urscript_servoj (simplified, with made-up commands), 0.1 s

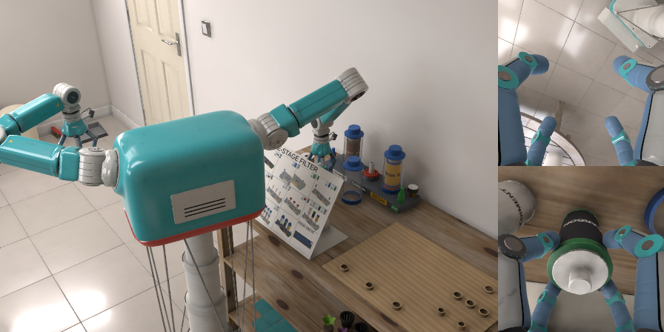R joints 19 112 -66 112 -82 41 28, 234 -587 104, 0 -1 -100, -94 34 -1, 57, tips 0 -35 123, 35 0 123, 0 36 123, -36 0 123. L joints 76 79 -53 125 -73 98 -31, 355 295 346, 0 0 -100, -9 -100 0, 80, tips 0 46 123, 47 0 123, 0 -47 123, -46 0 123. Torso joints 581. Base. Camera -1408 338 1259, 80 -30 -52, -38 -92 -5
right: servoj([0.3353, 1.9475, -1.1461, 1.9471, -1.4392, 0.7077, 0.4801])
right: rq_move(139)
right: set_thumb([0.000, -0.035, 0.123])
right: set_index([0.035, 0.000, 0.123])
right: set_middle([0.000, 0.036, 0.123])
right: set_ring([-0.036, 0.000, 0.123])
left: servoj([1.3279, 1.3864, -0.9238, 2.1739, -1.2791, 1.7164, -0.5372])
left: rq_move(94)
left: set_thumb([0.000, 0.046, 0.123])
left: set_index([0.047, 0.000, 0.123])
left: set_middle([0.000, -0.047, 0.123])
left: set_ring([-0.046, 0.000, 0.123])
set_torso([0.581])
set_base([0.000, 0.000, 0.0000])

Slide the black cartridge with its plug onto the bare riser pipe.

right: servoj([0.3334, 1.9355, -1.1463, 1.9412, -1.4508, 0.7060, 0.4875])
right: rq_move(144)
right: set_thumb([0.000, -0.033, 0.122])
right: set_index([0.034, 0.000, 0.123])
right: set_middle([0.000, 0.034, 0.123])
right: set_ring([-0.033, 0.000, 0.123])
left: servoj([1.3287, 1.3844, -0.9245, 2.1728, -1.2796, 1.7172, -0.5364])
set_base([0.000, 0.000, -0.0001])
